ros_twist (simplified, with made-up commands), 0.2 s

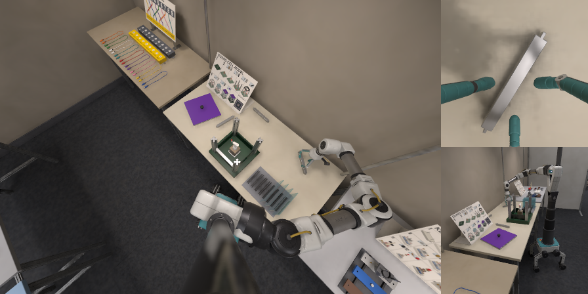R 557 -403 895, 0 0 -100, -47 88 0, 59, tips 0 -36 200, 31 18 199, -31 18 199. Base. Head 24 69. Camera 28 11 1994, 33 15 -93, 40 -92 -1

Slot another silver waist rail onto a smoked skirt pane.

twist: {linear: {x: 0.013, y: 0.007, z: -0.084}, angular: {x: 0.00, y: 0.00, z: 0.00}}
gripper: {position: 0.050}
thumb: {thumb_x: 0.000, thumb_y: 0.012, thumb_z: 0.000}
index: {index_x: -0.010, index_y: -0.005, index_z: 0.000}
middle: {middle_x: 0.010, middle_y: -0.005, middle_z: 0.000}
cmd_vel: {linear: {x: 0.000, y: 0.000}, angular: {z: 0.00}}
head: {pan: 0.00, tilt: 0.00}
